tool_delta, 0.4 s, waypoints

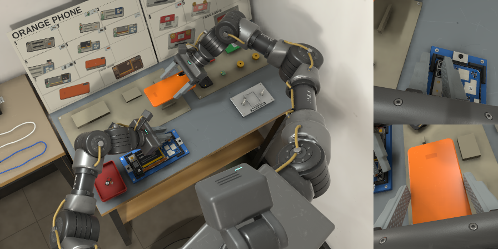R 6 1133 689, -65 65 -40, -52 0 85, 76. L -10 1184 539, 64 64 42, 55 0 -83, 18. Base. Camera 1217, 5 90 43, 100 -5 0

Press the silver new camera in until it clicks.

R500500500500500500490 L493500506500500500500 B500500500
